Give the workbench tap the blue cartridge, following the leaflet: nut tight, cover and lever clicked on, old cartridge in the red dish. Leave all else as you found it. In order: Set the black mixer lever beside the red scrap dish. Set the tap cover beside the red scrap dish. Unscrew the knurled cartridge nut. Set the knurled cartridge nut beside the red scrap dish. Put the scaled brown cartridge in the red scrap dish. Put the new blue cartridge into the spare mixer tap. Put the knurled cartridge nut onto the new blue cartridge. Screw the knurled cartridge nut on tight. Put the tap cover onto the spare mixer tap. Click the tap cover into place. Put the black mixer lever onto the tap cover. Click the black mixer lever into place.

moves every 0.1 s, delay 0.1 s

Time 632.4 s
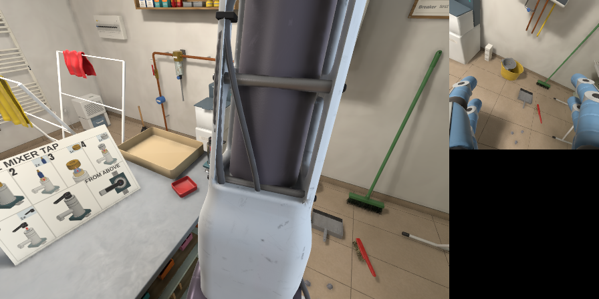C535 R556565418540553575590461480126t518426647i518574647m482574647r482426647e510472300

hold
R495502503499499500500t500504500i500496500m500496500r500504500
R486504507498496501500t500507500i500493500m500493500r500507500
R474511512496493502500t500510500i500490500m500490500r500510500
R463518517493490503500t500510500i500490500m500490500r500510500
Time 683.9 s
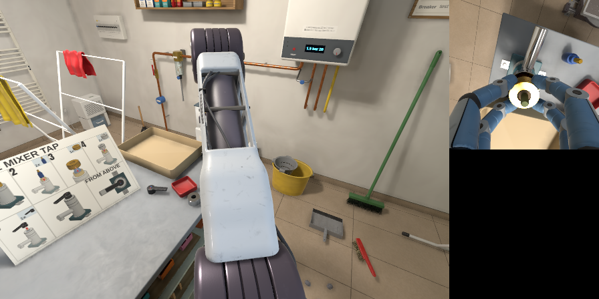C535 R481626449500600499484499401018t520484645i518518646m482517645r482483646e492519366

R495468493500511500500i503461477m503463478r503538477
R490465486500521500500i503461477m503462478r503538477
R485480478500531500500i503460477m503462478r503538477
R481502474500539500500i503460477m503462478r503538477
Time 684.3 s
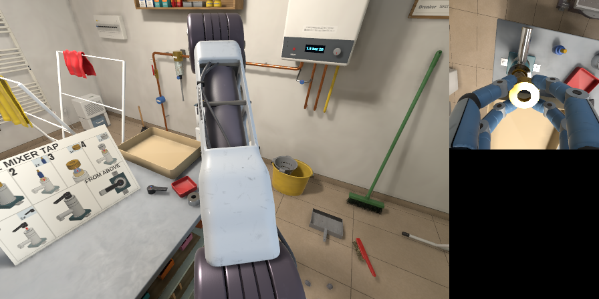C535 R478613445500600500462500407018t519484645i518518646m482517645r482484646e491510359

R482518477500542500500i503460477m503462478r503538477
R487524482500543500500i503461477m503462478r503538477
R491527486499543500500i503461477m503462478r503538477
R492528488499543500500i503461477m503463478r503538477
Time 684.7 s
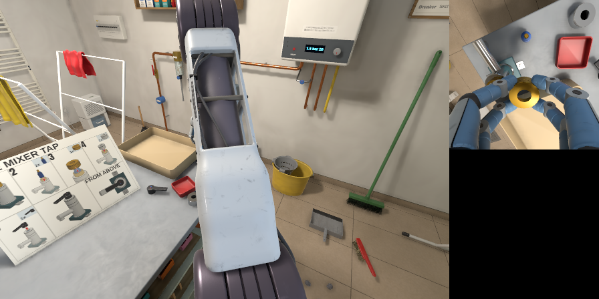C535 R471621435499600500415499448018t519484645i518518646m482517645r482484646e487508357

R493529490500543499500i503461477m503463478r503538477
R493530490500543499500i503461477m503463478r503538477
R493532490500543500500i503461477m503462478r503538477
R493533490501542500500i503461477m503462478r503538477
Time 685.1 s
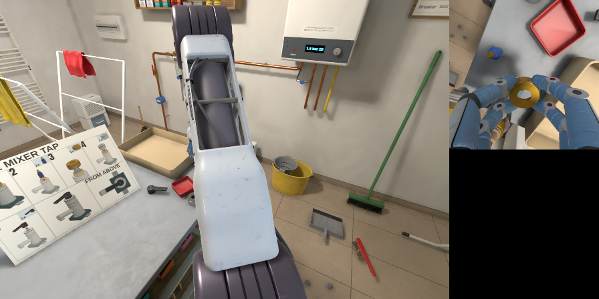C535 R468635430499600500401499511018t519484645i518518646m482517645r482484646e484512360

R494536490500538500500i503461477m503462478r503538477
R495535492500533500500i503461477m503463478r503538477
R497530496500523500500i503461477m503463478r503538477
R499522498500513500500i503461477m503463478r503538477
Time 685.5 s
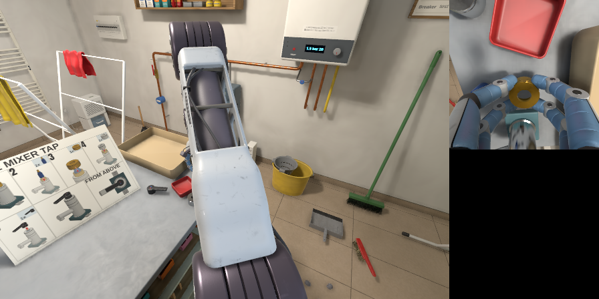C535 R466650427499600500420499560018t519484645i518518646m482517645r482484646e482519364

R500513500i503461477m503463478r503538477
R500507500501501500500i503461477m503462478r503538477
Ri503461477m503462478r503538477
R500501500500500500500i504461477m504462478r503538477
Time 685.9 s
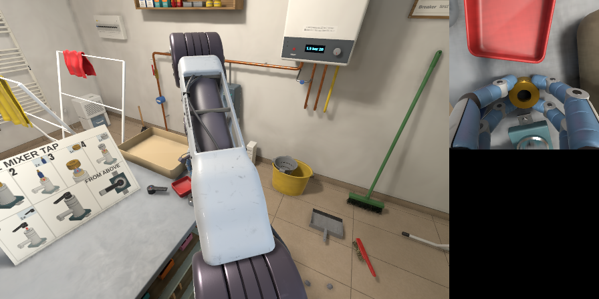C535 R465655427499600501425499566018t519484645i518518646m482517645r482484645e481521366

Ri504461477m504462478r504538477
Ri504461477m504462478r504538477
R500500500i504461477m504462478r504538477
Ri504461477m504462478r504538477
Ri504461477m504462478r504538477
Ri504461477m504462478r504538477
Rt498523488i503465481m503467482r503533481
R500501500t499510496i502484494m502485494r502515494
R500502500500499500500t500499500i500500501m500500501r500500501
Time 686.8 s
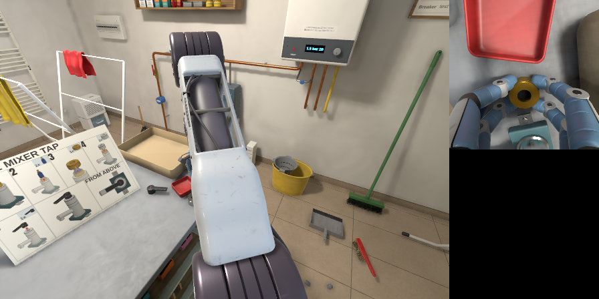C535 R465655427499600501425499566019t519483645i518518646m482517646r482483646e481522366

R500502500500498500500i500501500m500501500r500499500
hold
R500502500500498500500t500500499i500500499m500500499r500500499
R500501500t499498500i500501500m500501500r500499500
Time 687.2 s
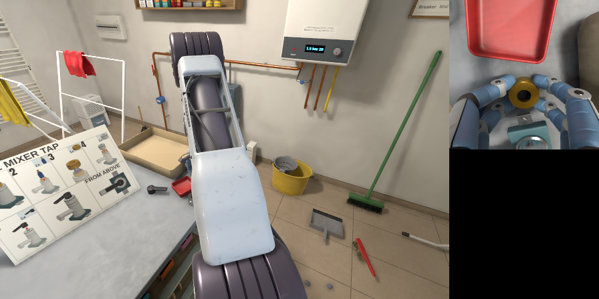C535 R465655427499600501424499564023t520481645i518520646m482519646r482481646e481522366

R500493500500500500500t499494500i500505500m500507500r500494500
R500481500499503500500t499489500i500510500m500511500r500490500
R501467503498512505500t499489501i500509500m500510500r500489500
R502457506497521512500t500495501i500505501m500505501r500494501
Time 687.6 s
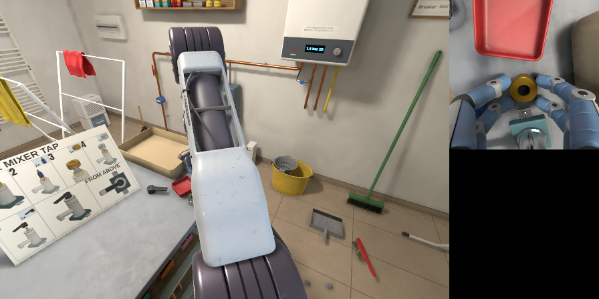C535 R465647427496600500429498570041t519471646i518528646m482528646r482472646e483517363

R505455510497528518500t500500501r500499501
R506459513497533521500i500499500
R508463514497536523500m500499500
R509465514498537523500
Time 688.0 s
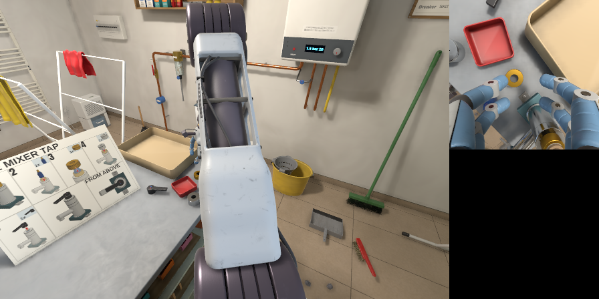C535 R467628432467594504472486595042t519471647i518529647m482530647r482471647e495508358

R510467515499537523500
R511469515500537522500
R514471517501538521500
R517474521502538520500
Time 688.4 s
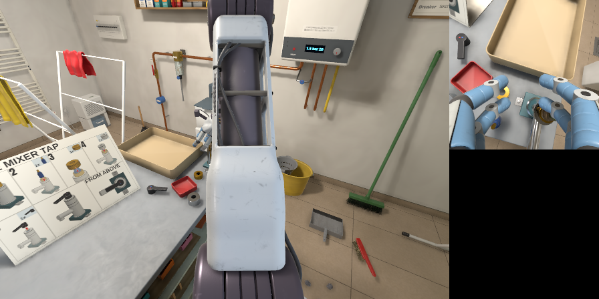C535 R471614440447580529532487594042t519471647i518529646m482529647r482471647e504501352

R519490524502536519500
R520510525502533517500
R514521518501523511500
R507523507501511505500
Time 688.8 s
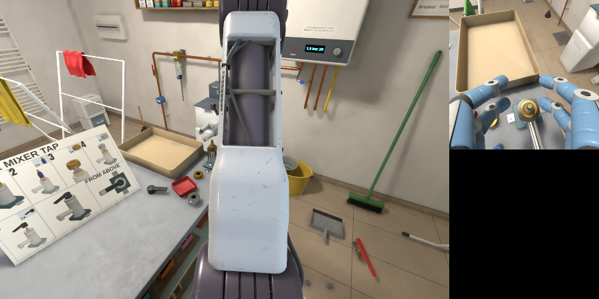C535 R479615450449566555573499569042t519471647i518529646m482529647r482471647e508502354

R501517501
R500509500501501500500
hold
R499501500500500500500
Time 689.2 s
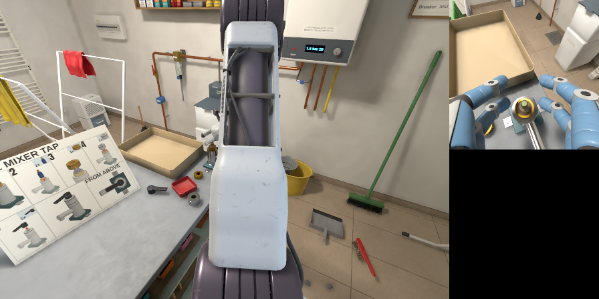C535 R480620450450565557575499566042t519471647i518529646m482529647r482471647e508505356

R499500500
hold
Rm500495500r500504500
Rm500489500r500512500
Rm500482495r500518495
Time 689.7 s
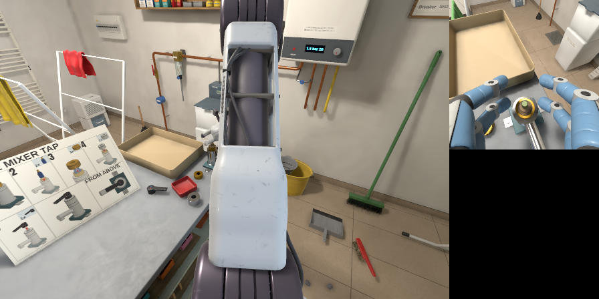C535 R479620450450565557575499566042t519471647i518529646m482525647r482475647e508505356

Rm500482494r500518494
Rm500482493r500518493
Rm500483492r500517492
Rm500484491r500516491
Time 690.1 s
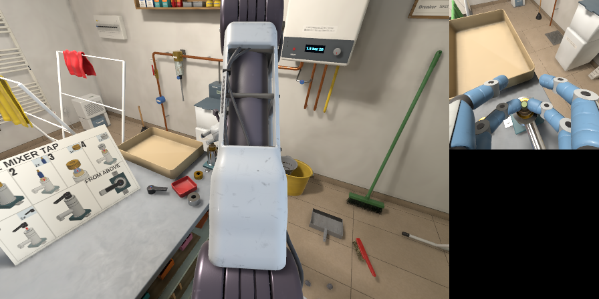C535 R479620450450565557575499566042t519471647i518529646m482510642r482490643e508505356

Rm500484491r500516491
hold
Rr500516492
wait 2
R500490500
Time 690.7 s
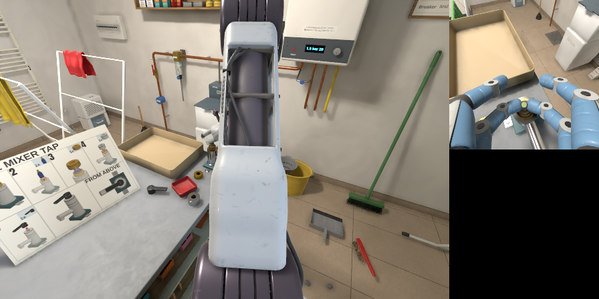C535 R479620450450565557575499566042t519471647i518529646m482510642r482490642e508505356

R500477500
R499465497500499500500
R494461492
R483476476500497500500
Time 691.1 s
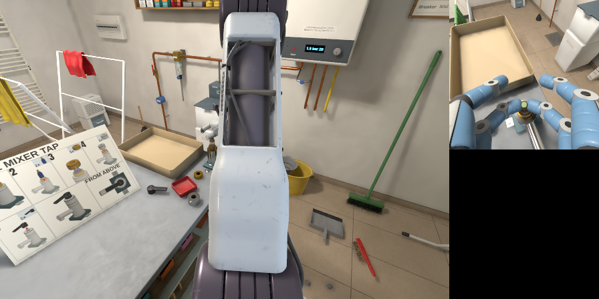C535 R479608449450565557574499567042t519471647i518529646m482510642r482490642e507497348

R472498460500494500500
R467515454500492500500
R468524455500492500500
R470532458499492500500
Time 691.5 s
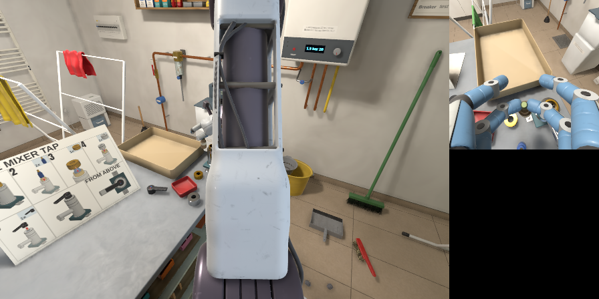C535 R467609433445565553568499573042t519471647i518529646m482510642r482490642e502493343

R473536460499491500500
R475538464500492500500
R477536467500494501500
R483529475500496501500
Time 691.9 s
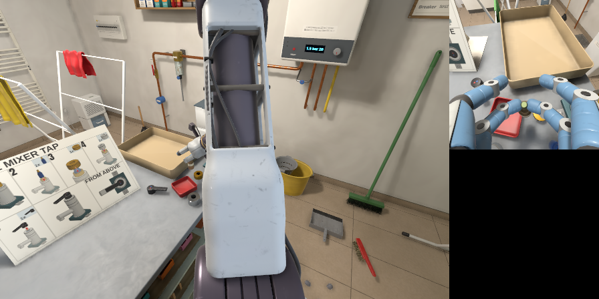C535 R456623417440565546560499580042t519471647i518529646m482510642r482490642e498497348

R489519484500497500500
R494510491
R497505496
hold
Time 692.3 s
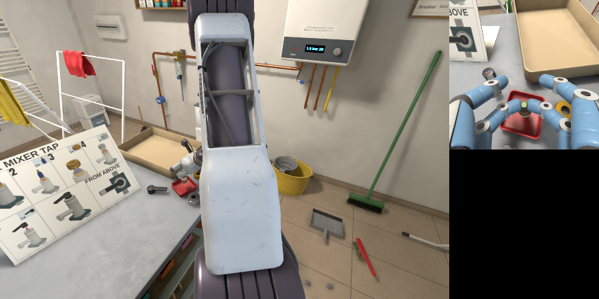C535 R451632409438565544557499582042t519471647i518529646m482510642r482490642e494502353

hold
hold
R500508500
R500516499
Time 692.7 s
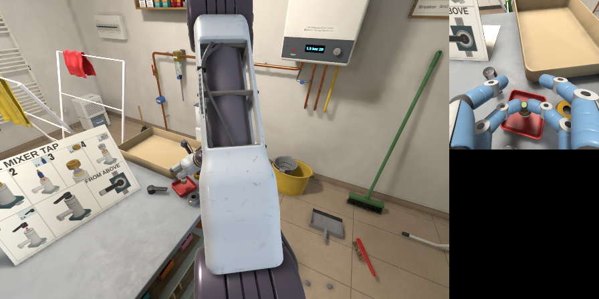C535 R451632409438565544557499582042t519471647i518529646m482510642r482490642e494502353

R500517500
R500513500
R500509500
R500505500
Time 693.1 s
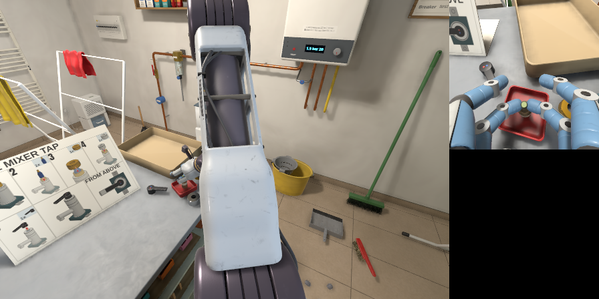C535 R451640409438565543557499582042t519471647i518529646m482510642r482490642e493508358

hold
hold
Rm500504499r500497499
Rm500508498r500492498
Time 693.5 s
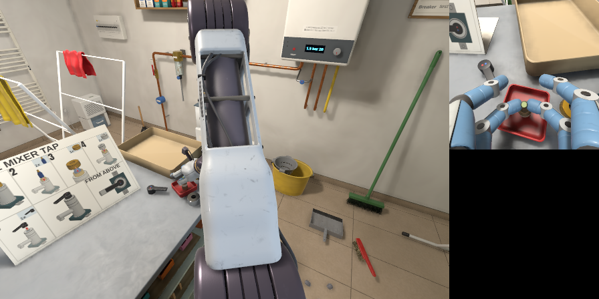C535 R451640409438565543557499582042t519471647i518529646m482511641r482489642e493508358

Rm500508498
Rm500508498r500492498
Rm500511503r500488503
Rm500506504r500493504
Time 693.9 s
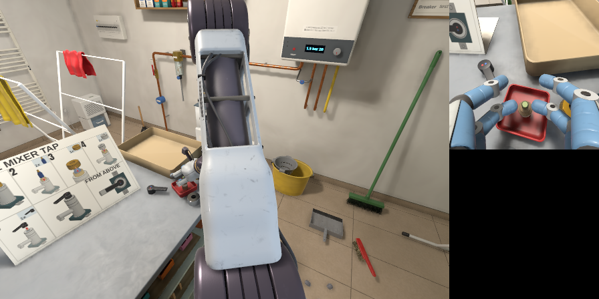C535 R451640409438565543557499582042t519471647i518529646m482519639r482482640e493508358

Rm500501504r500498504
Rm500499503r500500503
Rm500500503r500500503
hold
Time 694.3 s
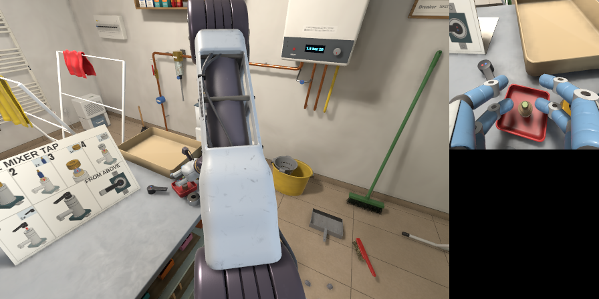C535 R451640409438565543557499582042t519471647i518529646m482523645r482476645e493508358

Rm500501502
hold
R500499500t500502500i500499500r500501500
R500491500t500505500i500496500m500497500r500503500
R502482501500501500500t500505500
R513476505499503499500t500505500i500496500m500498500
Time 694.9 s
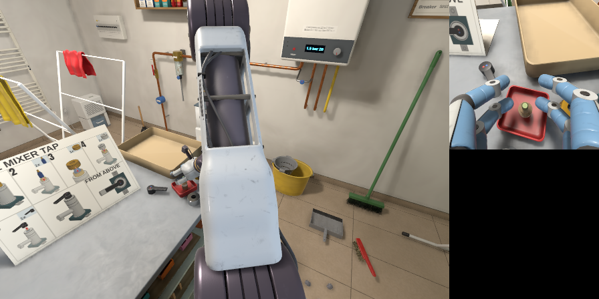C535 R451637409438565544557499582037t519474647i518527646m482523647r482477647e493507357

R525475511497506497500t500501500i500499500m500499500
R538486516496510496500t500505499i500493499m500492498r500508498
R546500520496511495500t500501500i500499500m500500501r500500501
R547508520496511496500t500502500i500498500m500499500r500502500
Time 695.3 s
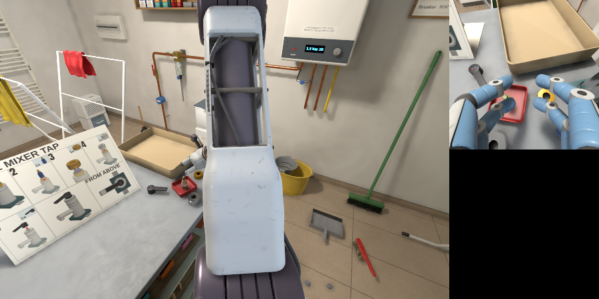C535 R467631416447570548567500574026t519479646i518522646m482518646r482482646e501499350

R543510518497510496500t500499501m500504501r500496501
R533509514498507497500t500499500
R521506508499503498500
R511503505r500499500
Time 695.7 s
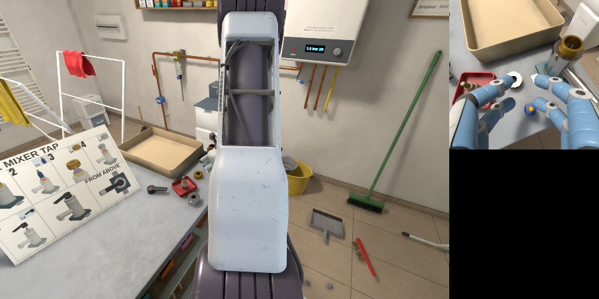C535 R481634422455574550574499567028t519478647i518522646m482522647r482478647e508501353

R505502502
R502501501500501500500
R500500500
hold
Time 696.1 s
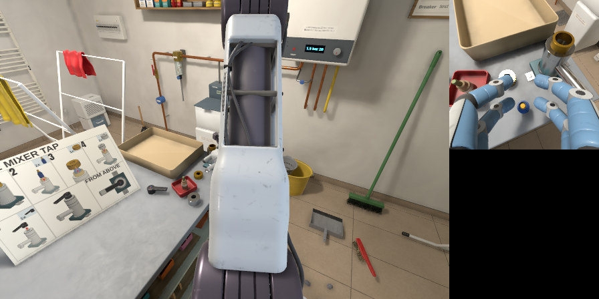C535 R483635423456574551575499566028t519478646i518522646m482522647r482478647e508502353

hold
R499507499
R499513499
R499514499
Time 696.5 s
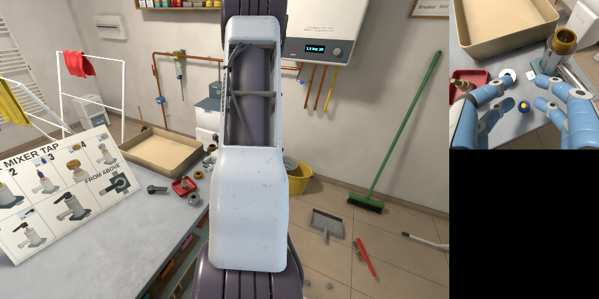C535 R483638422456574551575499566028t519478646i518522646m482522647r482478647e508504355

R499511500
R500508500
R500504500
hold
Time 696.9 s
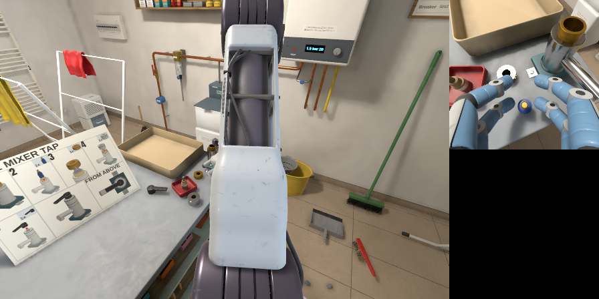C535 R482641422456574551575499566028t519478646i518522646m482522647r482478647e508506357

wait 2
Rm500491500r500509500
Rm500488499r500512499
Rm500487498r500513498
Rm500488497r500512497
